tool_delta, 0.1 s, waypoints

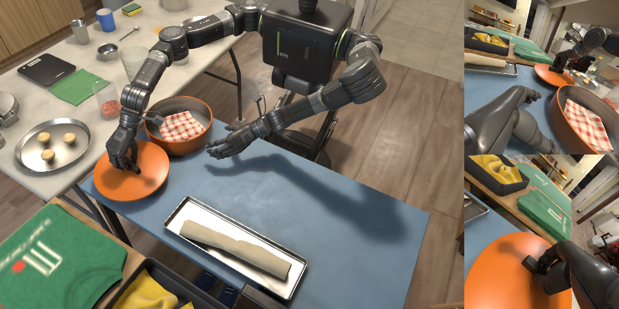R -332 857 696, 0 100 0, -53 0 -85, 11, tips 18 32 124, 21 59 126, 5 57 125, -12 56 120, -27 53 109. L -48 862 818, -71 54 45, 53 0 85, 96, tips 15 12 123, 21 -104 125, 4 -106 126, -13 -106 122, -28 -105 102. Base. Camera 1691, 0 76 65, 100 0 0

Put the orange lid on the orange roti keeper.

R500500470500500500489t502542477i498471486m500486493r500497499l499500500 L500500500500499500500t500500501i500498500m500500500r500500500l501500500 B500500500
